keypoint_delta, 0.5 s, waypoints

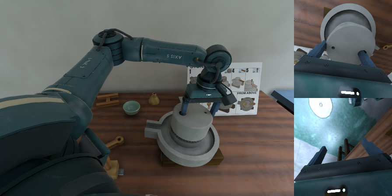R 461 231 -103, 0 100 0, -74 0 68, 110. L 187 333 327, 1 100 0, -100 1 -4, 97. Base. Head 42 38. Camera 540, 0 62 79, 100 0 0

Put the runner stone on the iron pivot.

R499500498501499501501499501 L501503499507497500484501499
